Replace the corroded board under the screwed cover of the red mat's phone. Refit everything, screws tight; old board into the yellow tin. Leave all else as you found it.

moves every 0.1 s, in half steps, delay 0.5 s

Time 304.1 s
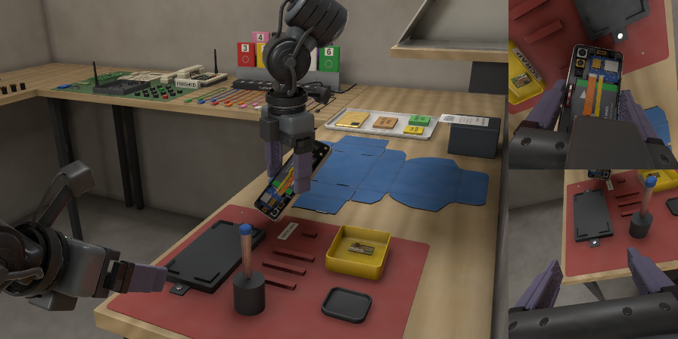C521 R457580376536557574590501456090e373504347 L511583446502600501450500587076e523489513

L504498501501502496500
L510498501504504493500
L517496500506506492500
L525494500506510489500
L528494503506512486500
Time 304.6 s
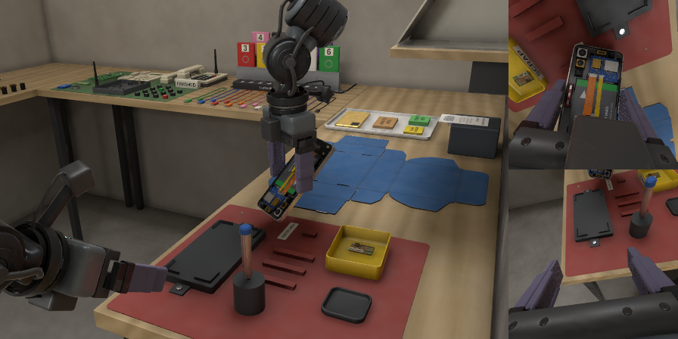C521 R457580376536557574590501456090e373504347 L512583446504600502452500588076e524488512

L530494501506512486500e510488484
L534494500507512484500
L537494500507512484500
L535494501506512483500
L537494503506512483500
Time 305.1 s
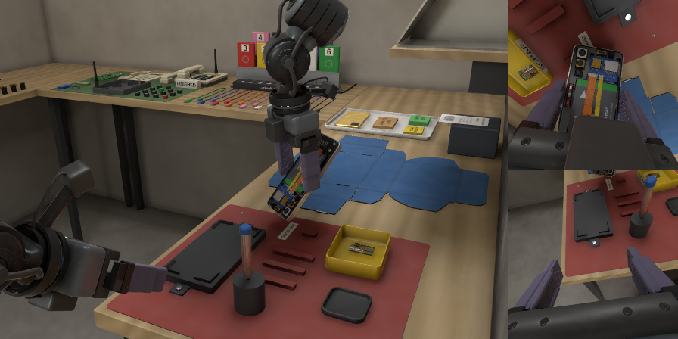C521 R457580376536557574590501456090e373504347 L517582446512599506458500591076e524488509

L535498501506514483500
L534500503504514482500
L533500501504512482500
L533500504504510482500
L531500503504510482500
